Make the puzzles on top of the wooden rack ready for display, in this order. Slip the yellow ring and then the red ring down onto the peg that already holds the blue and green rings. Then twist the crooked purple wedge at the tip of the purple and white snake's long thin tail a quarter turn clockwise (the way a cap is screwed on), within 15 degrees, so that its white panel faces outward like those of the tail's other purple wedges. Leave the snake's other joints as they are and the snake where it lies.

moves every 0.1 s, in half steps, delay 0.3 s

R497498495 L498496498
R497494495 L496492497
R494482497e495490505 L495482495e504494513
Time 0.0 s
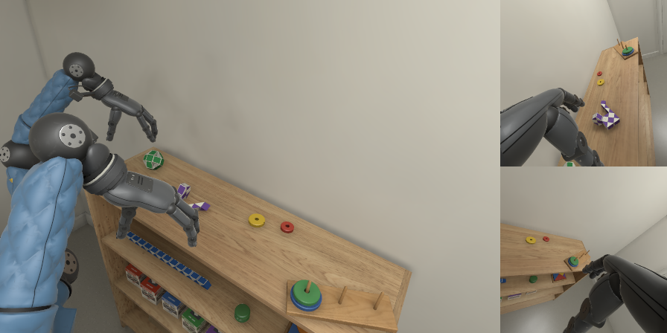C533 R468602349500600500598500519096t517487622i529606624m506607625r482607621e436606287 L423612450500600500402500481096t517513622i529394623m506393625r482393621e353622430

R492470497500500498500e491476502 L493470495500500498500e502486521
R491458496e487466506 L491460496e501472516
R495450495e478466518 L494450497e506460509
R497442495e463470538 L498442498e509450504
R498450498e468470531 L498450498e505454505
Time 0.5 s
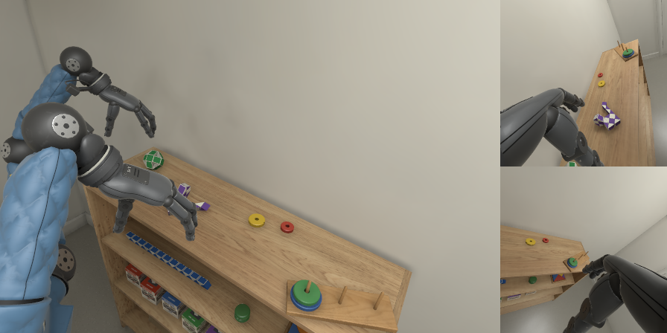C533 R467597349501600500598499519096t517487622i529606624m506607625r482607621e434603288 L422608450501600500402501481096t517513622i529394623m506393625r482393621e353620432

R498456500e473470528 L498454498e501456504
R499456496e477470524 L499454496e499456504
R499454496e473472528 L499452496e500454502
R499456496e478468520 L498454498e500456502
R498456498e486464508 L498454498e500456502
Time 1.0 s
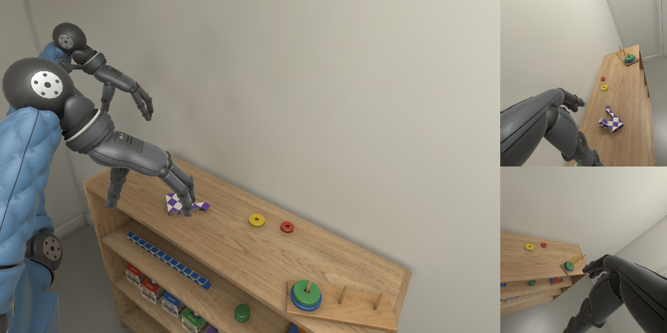C533 R466583349500600500598500519096t517487622i529606623m506607625r482607621e425594295 L422594450500600500402500481096t517513622i529394623m506393625r482393621e353607434

R500456498e494462499 L501454496e500456502
R501456496e494460497 L501454496e502454502
R495452495500500500500e492458499 L500456498e502456502
R485448495e486456497 L500456498e502458502
R479450494498502498500e484456499 L502462498e501460506
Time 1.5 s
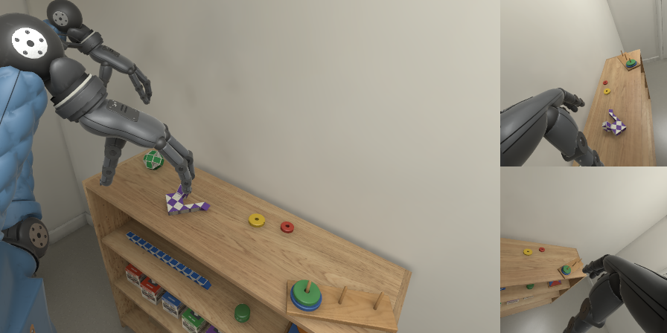C533 R466571349501600501598499519096t517487622i529606623m506607625r482607621e420583298 L422581450500600500402500481096t517513622i529394623m506393625r482393621e353594434

R483460495e488464500 L502472498e499470508
R491480496500500500500 L502484498e503486507
Le508498503
L501498496
hold
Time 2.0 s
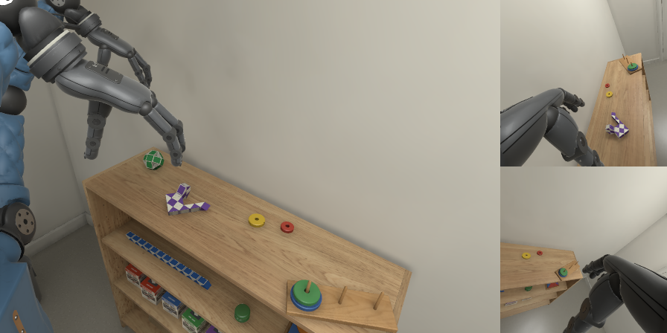C533 R463559348503600500598497519096t517487622i529606623m506607625r482607621e416571298 L423572450501600500402501481096t517513622i529394623m506393625r482393621e352583435

L493494495500500500500
R493496495
Lm500501500
Lm500515500r501508501
Lm500547486r503537497
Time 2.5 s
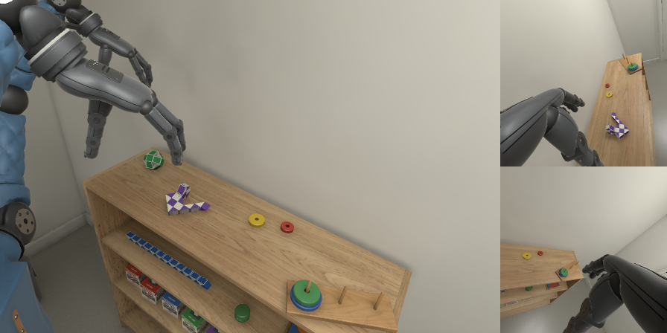C533 R463559348503600501598497519096t517487622i529606623m506607625r482607621e416571298 L423572450500600500402500481096t517513622i529394623m506393625r482393621e352583436

Li500501500m500555466r505562472
Lm500543454r504555453
Lm500519464r502528452
Lr500506472
Lr500500490
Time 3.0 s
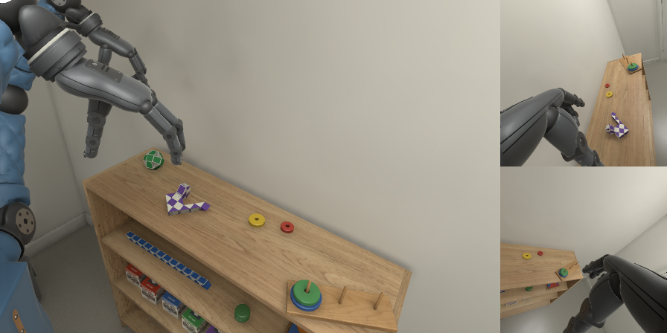C533 R463559348503600501598497519096t517487622i529606623m506607625r482607621e416571298 L423572450500600500402500481076t517513622i529395624m506446602r486445607e352583436

Lr500500496
L501512494502504498500t500495502i499510502
L507540493505514497500t500489502i498516502
L512570492507524495500i499514501
L512592490509530494500t500490501i500504500
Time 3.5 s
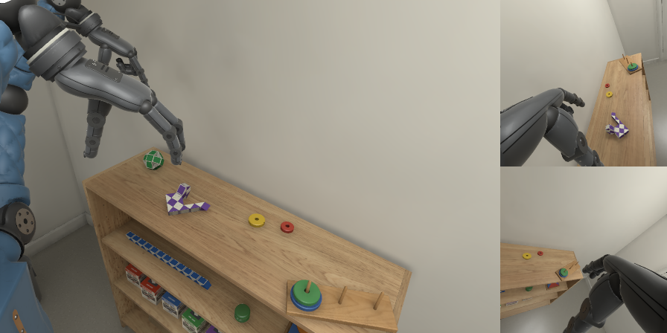C533 R463559348503600501598497519096t517487622i529606623m506607625r482607621e416571298 L423573450500600500402500481070t517513622i529395624m506456575r487460568e352583436

L513604486509534494500t500496500i500502500
L513608484509536494500t500497500i500501500
L515608484510538492500t500497500
L517608483510538492500t500497500
L528604483511538494500i500503500e575642524
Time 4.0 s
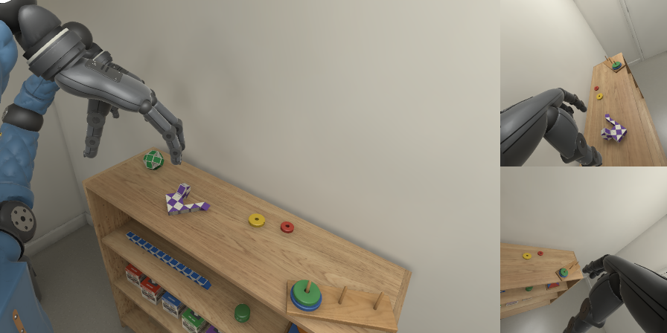C533 R463559348503600501598497519096t517487622i529606623m506607625r482607621e416571298 L427597449506600507400506508050t517500624i527410625m506456575r487460567e350603448

L543598486511540494500t500488501i499513500m500500497r500500498e560616507
L559588486509536494500t500501500i500499500m500499500r500499500
L576572487507530493500t500492500i500507500m500500499r500500499
L583556491507524495500t500504499i501493500m500500501r500500501e518506499
L580538494505520497500t500503499m500500501e530494501
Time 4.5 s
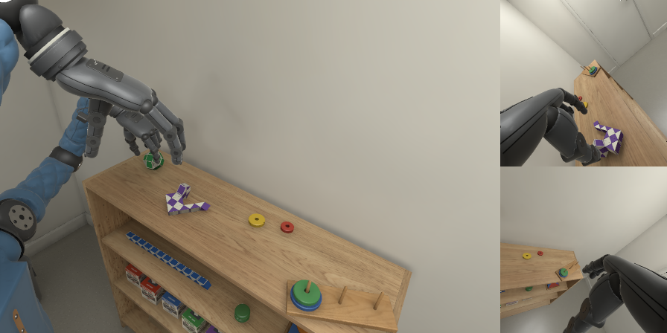C533 R464559348503600501598497519096t517487622i529606623m506607625r482607621e416571297 L437626445518598513411511544038t517492625i527418625m506456574r487460566e365641457

L578528494505518497500e549502499
L587528494505518495500
L599530494505520493500
L605532493505522493500
L605534493507522495500
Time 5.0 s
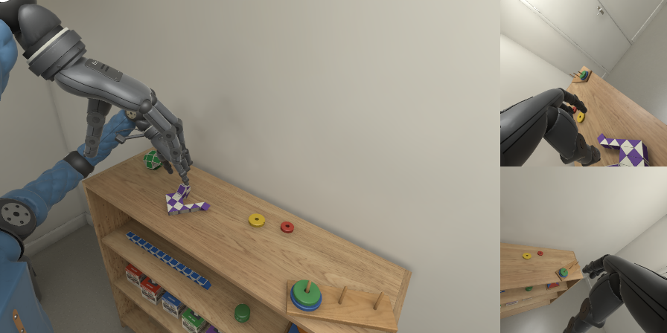C533 R463559348503600501598497519096t517487622i529606623m506607625r482607621e416571298 L460640444524596514423510563045t517495624i527412626m506456575r487460567e374645457

L603534492507520495500
L603534492507520493500
L601540494507522493500
L599546494507522495500
L593550493505520495500
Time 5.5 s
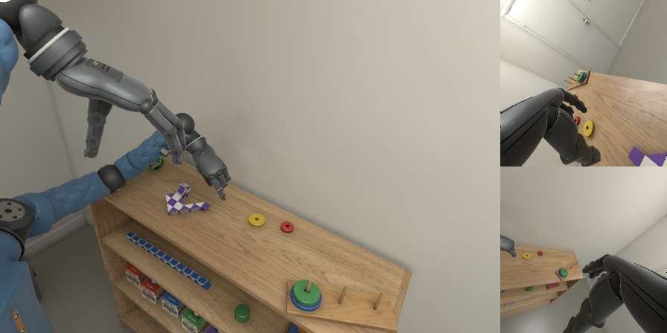C533 R463559348503600501598497519096t517487622i529606623m506607625r482607621e416571298 L490650442531594513438510578045t517496623i527412625m506456575r487460567e401652450

L587552492505516493500
L569546492505512495500
L548534495505510497500
L523518498
L504504499
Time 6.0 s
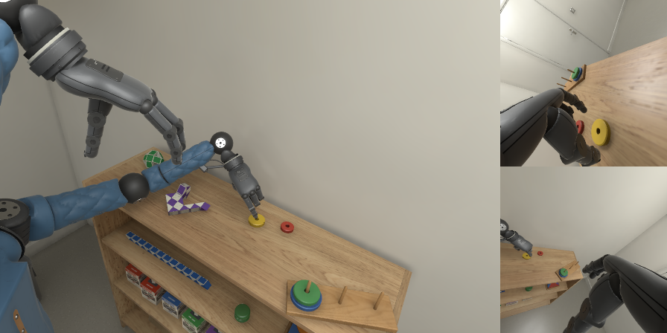C533 R463559348503600501598497519096t517487622i529606623m506607625r482607621e416571298 L517664440538592511455507589045t517496623i527412625m506456575r487460567e424649436

hold
hold
hold
hold
L494496497
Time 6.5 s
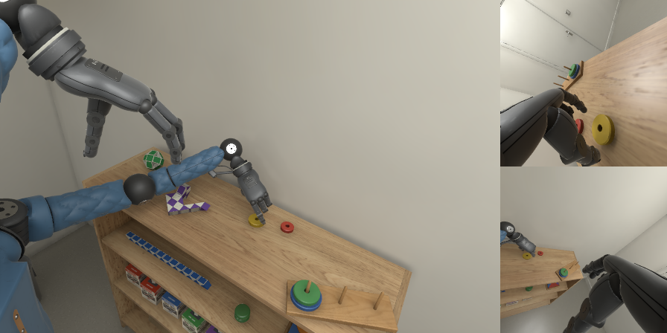C533 R463559348503600501598497519096t517487622i529606623m506607625r482607621e416571298 L522668440539591511458507591045t517496623i527412625m506456575r487460567e430645431

L493494495
hold
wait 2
L497512495498502500500t500495500i500502499
L497530495
L499532496i500504500
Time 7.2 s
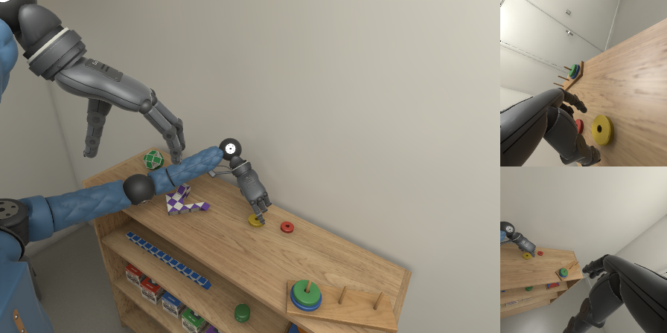C533 R463559348503600501598497519096t517487622i529606623m506607625r482607621e416571298 L522668440539591511458507591045t517496623i527412625m506456575r487460567e429646431

L499522496t500496500i500506500
L497512495
L496504497t500497500i500505500
Lt500497500i500505500
L496496497i500501500
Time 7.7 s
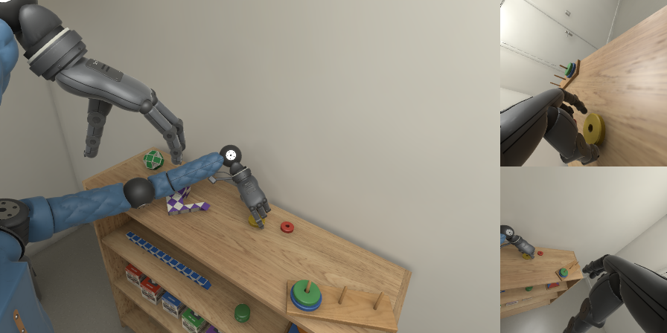C533 R463559348503600501598497519096t517487622i529606623m506607625r482607621e416571298 L522674440539592510459508591038t517491623i527416625m506456575r487460567e429649431

Li500504500m500500499
Lt500492500i499508499m500500497r500500497
Lt501488499i499513498
Lm500500497r500500497
L497494495t502486498i499514498m500500497r500500497
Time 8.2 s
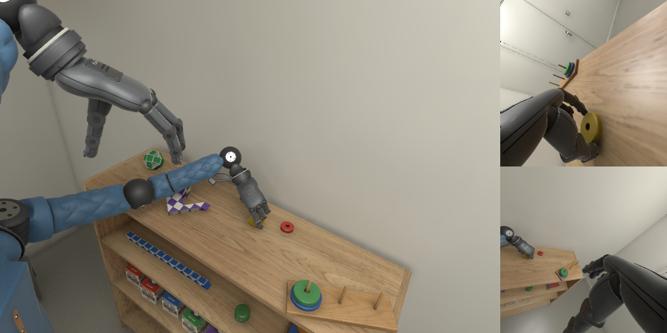C533 R463559348503600501598497519096t517487622i529606623m506607625r482607621e416571298 L522675440539591510459508591034t517489624i527420625m506456575r487460567e428650431

L500476488500498498500m500500497r500500497
L507456473500494498500t502486499m500500497r500500497
L519454442500486500500m500500497r500500497
L530464412500480500500
L536472401500476500500m500500497r500499497
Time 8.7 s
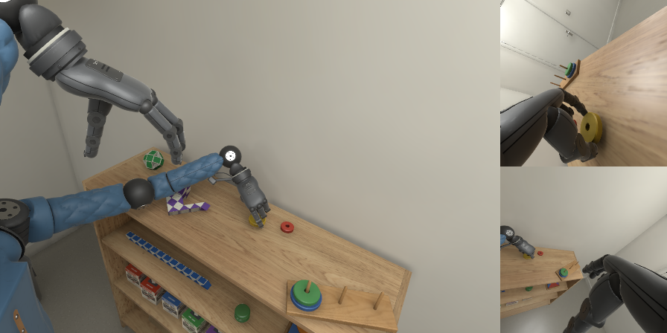C533 R463559348503600501598497519096t517487622i529606623m506607625r482607621e416571298 L522672439540591511458508590032t516487623i526422625m506456570r487460561e428650431

L537470399500474500500
L537468399500474500500m500500497e531492463
L537468397500476498500m500499498r500499499e535484456
L537470399500476498500e538480446
L539468399500476500500
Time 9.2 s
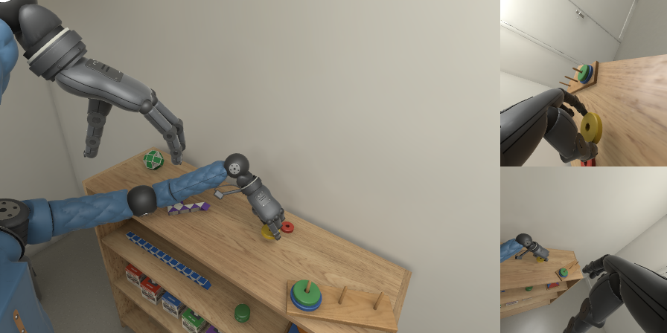C533 R463559348503600501598497519096t517487622i529606623m506607625r482607621e416571298 L532663415536591519440507579032t516488624i526422625m506456565r487459557e433651425

L539470399498476500500
L537470399498476498500
L534470403500476498500
L533472410500478500500
L525478429500482500500
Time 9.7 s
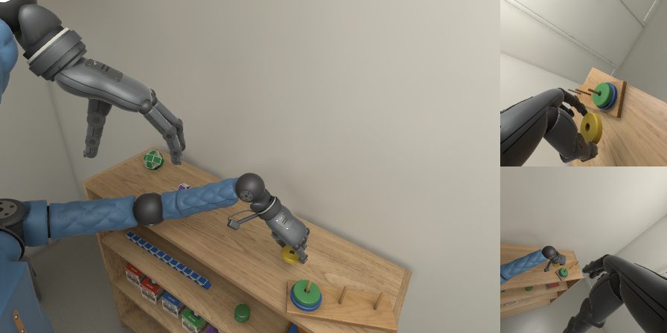C533 R463559348503600501598497519096t517487622i529606623m506607625r482607621e416571298 L543656388531592526423508563033t516488624i526422625m506455564r487458557e443645410

L515484450500488498500
L507490475500494498500
hold
hold
hold
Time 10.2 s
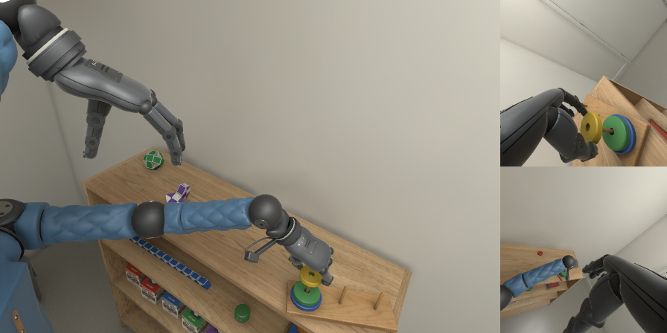C533 R463559348503600501598497519096t517487622i529606623m506607625r482607621e416571298 L551651369526591531413508550033t516488624i526422625m506455564r487458557e450635390

hold
L496496497
L496498499
L495502503
L497514504
L498526502
L496536499
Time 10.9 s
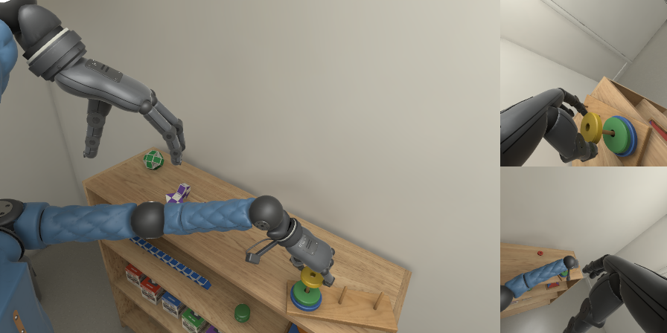C533 R463559348503600501598497519096t517487622i529606623m506607625r482607621e416571298 L551650369526591531413508549033t516488624i526422625m506455564r487458557e450634389

L496540499
L496536499
L496530499t504486498r500499500
L496520497
hold
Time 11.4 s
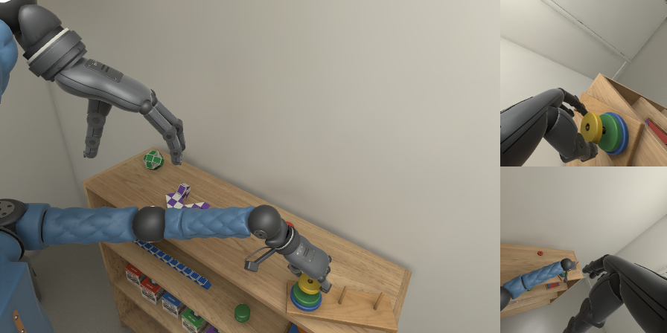C533 R463559348503600501598497519096t517487622i529606623m506607625r482607621e416571298 L551659370526591531413508549033t516488624i526422625m506455564r487458557e450641391

hold
Lt501486499
hold
Lt500493500i499507500
Lt501500500i500500501
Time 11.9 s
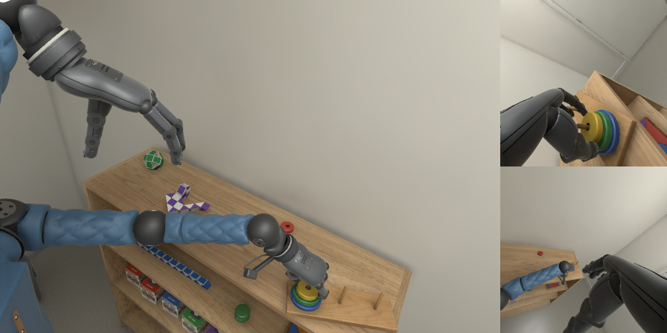C533 R463559348503600501598497519096t517487622i529606623m506607625r482607621e416571298 L551664370526591531413508549033t518488623i526422625m506455564r486457557e449644392

Lt501501500i500499500
Lt501502500i500499500
Lt500502500i500498499
Lt500503500i500498500
Lt500503500i501496500m500501504r500502504
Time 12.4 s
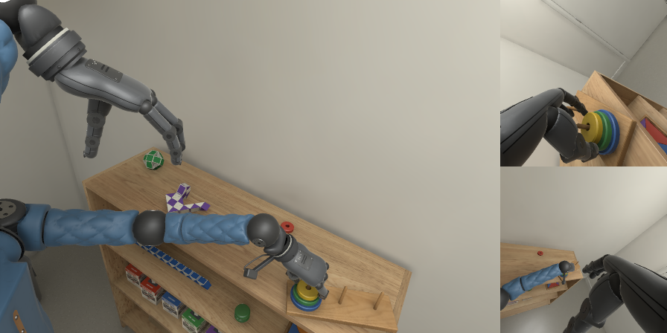C533 R463559348503600501598497519096t517487622i529606623m506607625r482607621e416571298 L551664370526591531413508549035t517489624i527420626m506455564r486457557e449644392

Lm500500506r500502506
Lt499501500m500500506r500502507
Lm500500506r500501505
L496482499m500501505r500501504
L496456499m500501504
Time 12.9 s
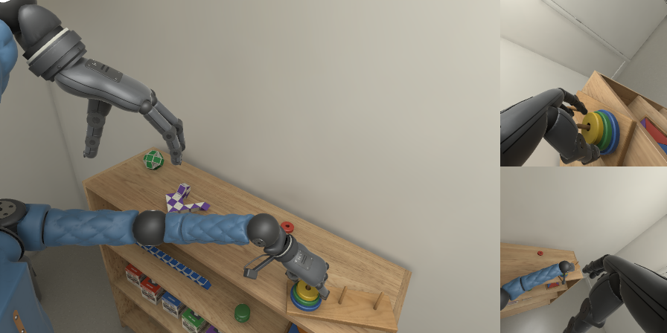C533 R463559348503600501598497519096t517487622i529606623m506607625r482607621e416571298 L551664370526591531413508549040t518493624i527416625m506456567r487459560e449644392

L496444522502500498500
L492452557505500497500r500500501
L490478588505498497500
L489506604505498495500
L490522608507498493500e478524567
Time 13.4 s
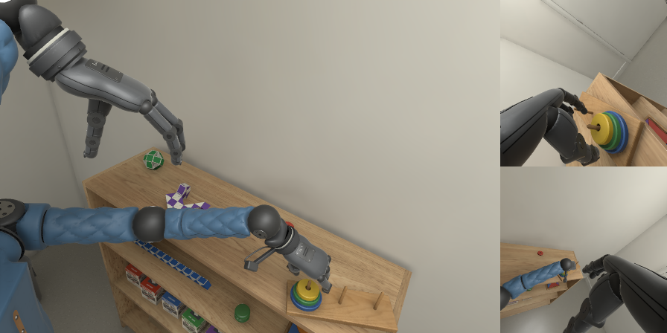C533 R463559348503600501598497519096t517487622i529606623m506607625r482607621e416571298 L551657372527591532413508549040t517493624i527415625m506456574r487460566e450640392

L488526608507498493500
L489526606507500495500
L489528606507500495500
L489524606507498495500
L489524602507498495500
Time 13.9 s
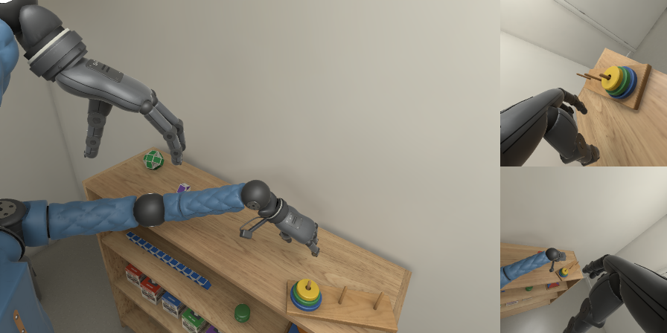C533 R463559348502600501598497519096t517487622i529606623m506607625r482607621e416571298 L549658400530588537413510548040t517493624i527415625m506456574r487460567e444644409

L490520586507498495500
L492516564505498495500
L495506538503500496500
L495500515
hold
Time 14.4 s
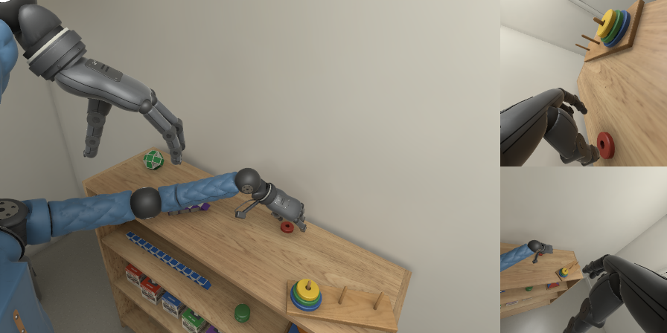C533 R463559348503600501598497519096t517487622i529606623m506607625r482607621e416571298 L547666429534584543413510548040t517493624i527415625m506456574r487460567e437649420

hold
hold
R497500495 L499516496t500496500i499504500
L499534494
L499534496i499504500
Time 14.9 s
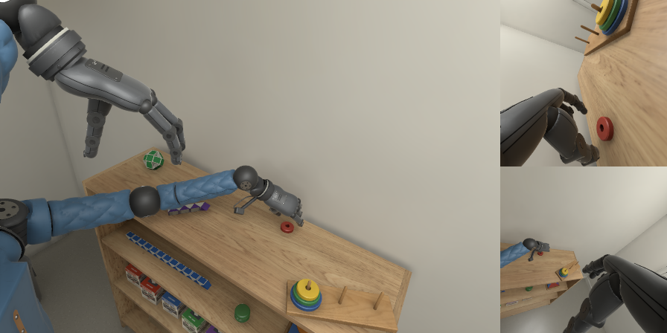C533 R463559348503600501598497519096t517487622i529606623m506607625r482607621e416571298 L546667434535583544413511548040t517493624i527415625m506456574r487460567e436649422

L499522496t500497500i499505500
L496512497t500497500i499505500
L496504497i499505500
L496498497t500497500i499506500
Lt500496500i499506500
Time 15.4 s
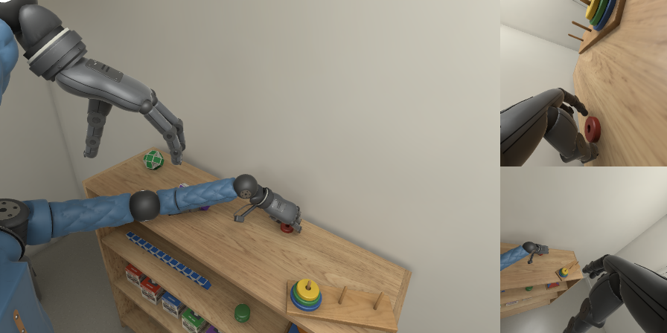C533 R463559348502600501598497519096t517487622i529606623m506607625r482607621e416571298 L546675434535583544413511548033t517489624i526421625m506456574r487460567e435653422

Lt500496500i499506500
Lt500495500i499506500
Lt501497500i500504499
Lt501492499i499508498m500500498r500500498
Lt501490499i499509497m500500497r500500497
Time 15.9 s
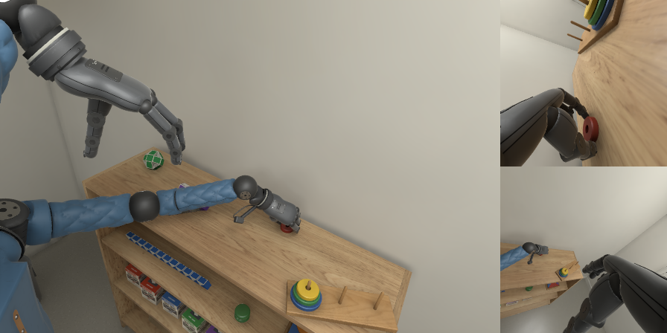C533 R463559348503600501598497519096t517487622i529606623m506607625r482607621e416571298 L546675434535583544413511548026t516485624i526429625m506456574r487460567e435653422

Lt502494500i500505499
L497492495m500500497r500500497
L498474487m500500497r500500497
L499454471t501494499m500500497r500500497
L501452437
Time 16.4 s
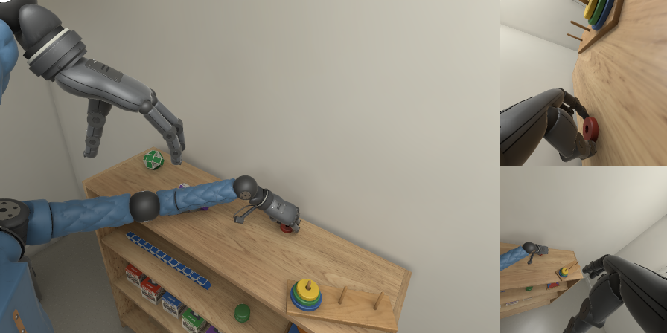C533 R463559348502600501598497519096t517487622i529606623m506607625r482607621e416571298 L546675434535583544413511548025t516485624i526430625m506456572r487460564e435653422

L502462409m500500497r500499498
L505464393
L506464391e525482462
L505464393
L503466393
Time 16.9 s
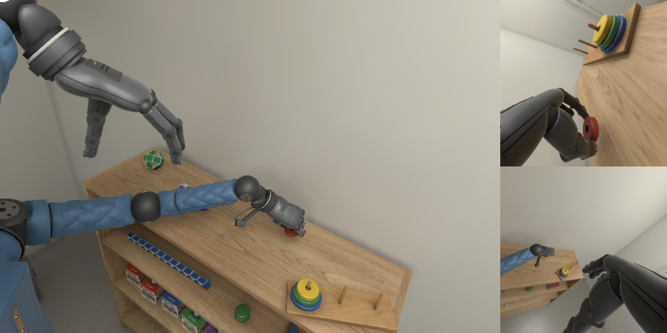C533 R463559348503600501598497519096t517487622i529606623m506607625r482607621e416571298 L547666419535583544413511548025t516485623i526430625m506456567r487459560e438651419

L504466391
L505466393
L505466397
L504468403
L502474423
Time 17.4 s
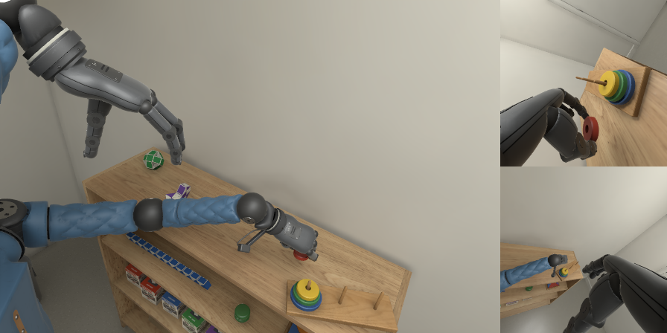C533 R463559348503600501598497519096t517487622i529606623m506607625r482607621e416571297 L550657389535583544413511548025t516485623i526430625m506456566r487459559e445647407

L500480445
L499490471
hold
hold
hold
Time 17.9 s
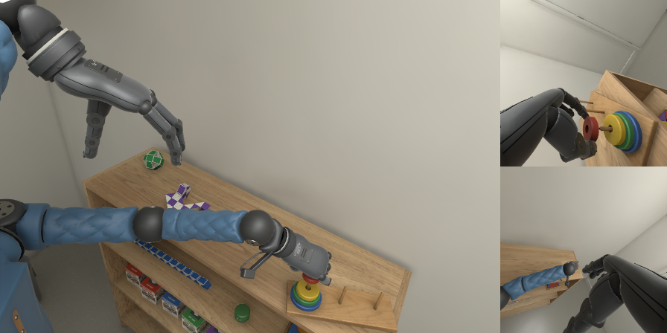C533 R463559348503600501598497519096t517487622i529606623m506607625r482607621e416571298 L551651369535583544413511548025t516485623i526430625m506456566r487459559e450640392

hold
hold
hold
L498496500
hold
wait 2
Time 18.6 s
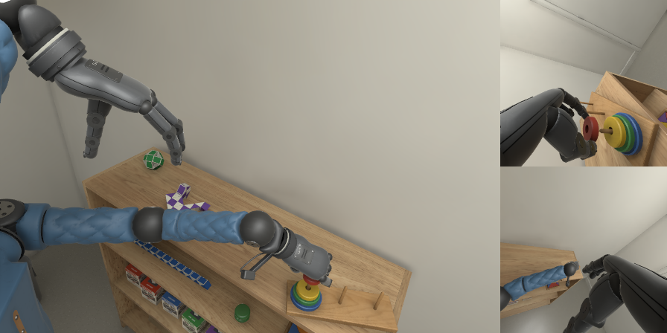C533 R463559348503600501598497519096t517487622i529606623m506607625r482607621e416571297 L552651369535583544413511548025t516485623i526430625m506456566r487459559e450640391

L496502501
L493508503
L493522503
L496534499
L496538497
L496530497
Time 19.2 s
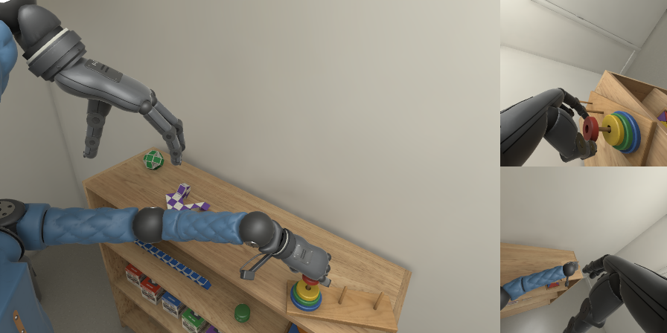C533 R463559348503600501598497519096t517487622i529606623m506607625r482607621e416571297 L551652369535583544413511548025t516485623i526430625m506456566r487459559e450641392

L498518500t500495500m500499500r500499499
L498504500
hold
L496496497
hold
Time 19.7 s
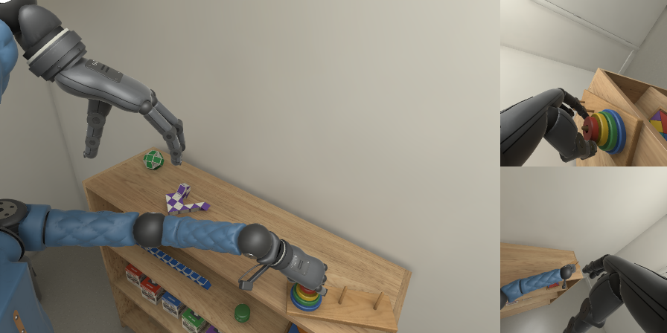C533 R463559348503600501598497519096t517487622i529606623m506607625r482607621e416571297 L551661369535583544413511548025t516485624i526430625m506456566r487458559e449647393

hold
Lt500497500i500503500
Lt501500500i500501500
Lt500501500i500499500
Lt500502500i500498500
Lt500502500i500497500
Lt500503500i500497500
Li501493500m500501503r500501503
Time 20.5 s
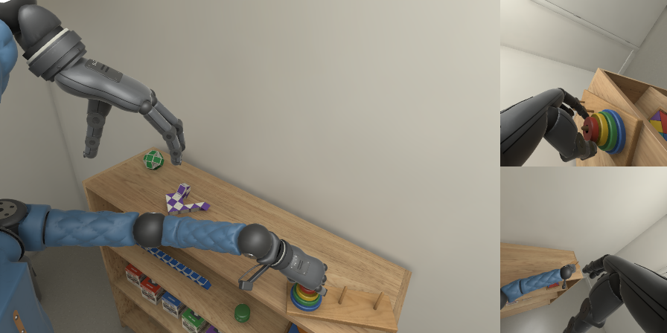C533 R463559348503600501598497519096t517487622i529606623m506607625r482607621e416571297 L551660369535583544413511548027t516486624i526429625m506455566r487458559e449647393

Lt501500500m500500505r500501505
Lt501498500m500500506r500501505
Lm500500505r500501505
L496482499m500500504
L494460501
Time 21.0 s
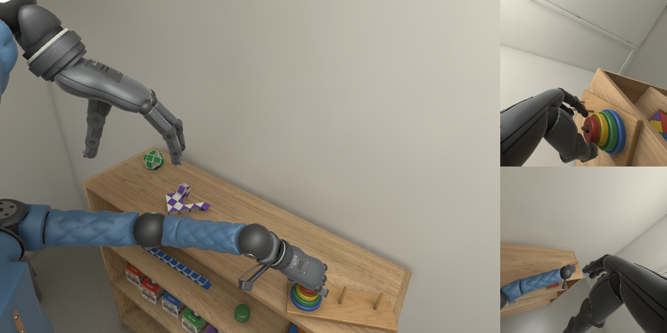C533 R463559348503600501598497519096t517487622i529606623m506607625r482607621e416571297 L551660369535583544413511548033t516489624i526422625m506456569r487459561e449647393

L480452519499504504500m500500501r500500501
L455462547499512514500
L437482568498520520500
L429500576496522520500e471510582
Re504502501 L426510580498522522500
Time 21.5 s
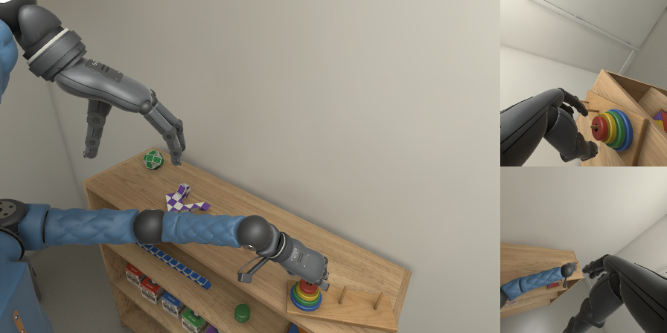C533 R463559348503600501598497519096t517487622i529606623m506607625r482607621e416571297 L550654371534583543414510549032t517487624i526421625m506456575r487460566e449644395

L427510578498522522500
L425512578498522522500
L425512578498522524500
L427510578498522524500
L429510578498522522500
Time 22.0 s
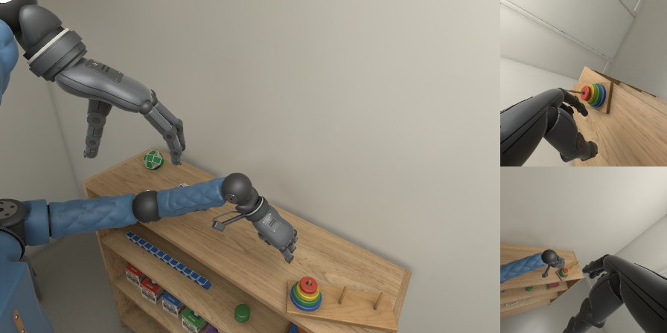C533 R463559348502600501598497519096t517487622i529606623m506607625r482607621e416571297 L531654391526590536425496566032t517487624i526421625m506456575r487460566e440647416

L427512578498522522500
L427512578498522524500
L427512576498522524500
L427512576498522522500e465486536
Re504502501 L427510576498522522500e460472543
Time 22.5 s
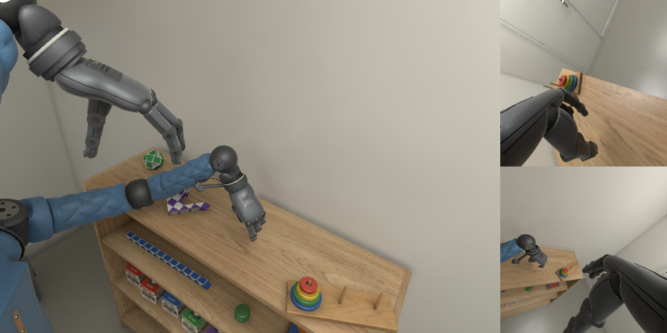C533 R463559348503600501598497519096t517487622i529606623m506607625r482607621e416571297 L510658413514595529442484580032t517487624i526421625m506456575r487460566e430648430

L427510576498522522500e458462541
L429510574498522522500e461460534
L432510571498520520500e467462526
L442508561499516518500e474468518
L455504545499512514500e486476510
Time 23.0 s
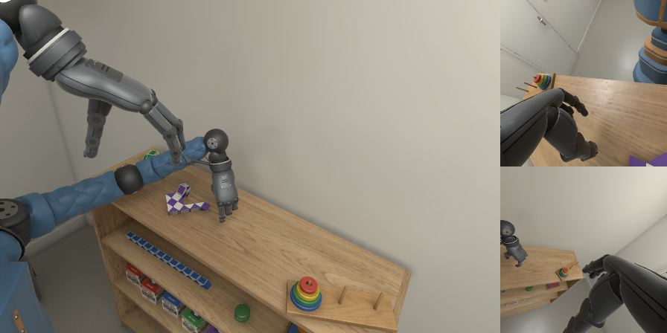C533 R463559348503600501598497519096t517487622i529606623m506607625r482607621e416571297 L490662435500597525465476591032t517487624i526421625m506456575r487460566e418643442

L473500526501508508500e495486503
L488500510e500494500
Re501504504 L496498499
L499496496500500500500
hold
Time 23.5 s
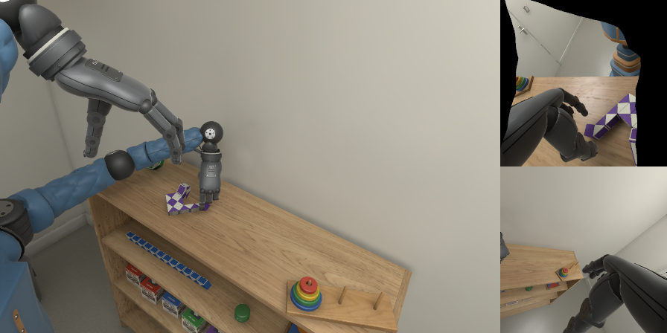C533 R463559348503600501598497519096t517487622i529606623m506607625r482607621e416570297 L476665450490596525482474595032t517487624i526421625m506456575r487460566e411636447

hold
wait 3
L499498496
hold
hold
hold
